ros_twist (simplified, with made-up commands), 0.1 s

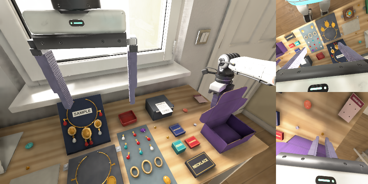R 565 -461 62, -12 -7 -99, 49 -87 0, 25. L 369 51 343, 0 0 -100, 0 100 0, 128. Base. Camera 156 -10 516, 80 -9 -60, -11 -99 0

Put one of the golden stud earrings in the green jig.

right_twist: {linear: {x: -0.007, y: -0.014, z: -0.116}, angular: {x: 0.00, y: 0.00, z: 0.00}}
right_gripper: {position: 0.025}
left_twist: {linear: {x: 0.000, y: 0.000, z: 0.000}, angular: {x: 0.00, y: 0.00, z: 0.00}}
left_gripper: {position: 0.128}
cmd_vel: {linear: {x: 0.000, y: 0.000}, angular: {z: 0.00}}
